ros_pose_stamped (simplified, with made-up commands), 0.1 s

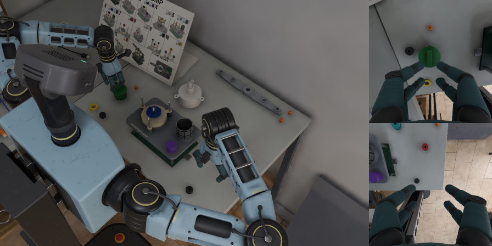R 343 -224 203, 0 0 -100, 0 -100 0, 55, tips 19 -36 131, 19 36 131, -19 35 131, -19 -36 131. L 414 329 96, 0 0 -100, -20 -98 0, 22, tips 19 19 131, 19 -19 131, -19 -19 131, -19 19 131. Base. Camera -145 -567 1230, 43 41 -81, 68 -73 0
right_pose: {position: {x: 0.3433, y: -0.2235, z: 0.2028}, orientation: {x: 1.000, y: 0.001, z: 0.001, w: 0.001}}
right_gripper: {position: 0.0551}
right_thumb: {thumb_x: 0.0190, thumb_y: -0.0358, thumb_z: 0.1311}
right_index: {index_x: 0.0186, index_y: 0.0356, index_z: 0.1308}
right_middle: {middle_x: -0.0186, middle_y: 0.0354, middle_z: 0.1308}
right_ring: {ring_x: -0.0186, ring_y: -0.0359, ring_z: 0.1310}
left_pose: {position: {x: 0.4144, y: 0.3295, z: 0.0957}, orientation: {x: -0.995, y: 0.101, z: 0.000, w: 0.000}}
left_gripper: {position: 0.0217}
left_thumb: {thumb_x: 0.0187, thumb_y: 0.0186, thumb_z: 0.1312}
left_index: {index_x: 0.0186, index_y: -0.0192, index_z: 0.1312}
left_middle: {middle_x: -0.0186, middle_y: -0.0192, middle_z: 0.1309}
left_ring: {ring_x: -0.0186, ring_y: 0.0189, ring_z: 0.1309}
base: {forward: 0.0000, left: 0.0000, turn_left: 0.000}

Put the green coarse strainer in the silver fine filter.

right_pose: {position: {x: 0.3433, y: -0.2233, z: 0.2028}, orientation: {x: 1.000, y: 0.001, z: 0.001, w: 0.000}}
right_gripper: {position: 0.0556}
right_index: {index_x: 0.0186, index_y: 0.0362, index_z: 0.1308}
right_middle: {middle_x: -0.0186, middle_y: 0.0365, middle_z: 0.1308}
right_ring: {ring_x: -0.0186, ring_y: -0.0362, ring_z: 0.1310}
left_pose: {position: {x: 0.4144, y: 0.3308, z: 0.0846}, orientation: {x: -0.995, y: 0.099, z: 0.000, w: 0.000}}
left_gripper: {position: 0.0212}
left_thumb: {thumb_x: 0.0187, thumb_y: 0.0193, thumb_z: 0.1312}
left_index: {index_x: 0.0186, index_y: -0.0188, index_z: 0.1313}
left_middle: {middle_x: -0.0186, middle_y: -0.0195, middle_z: 0.1310}
left_ring: {ring_x: -0.0186, ring_y: 0.0183, ring_z: 0.1304}
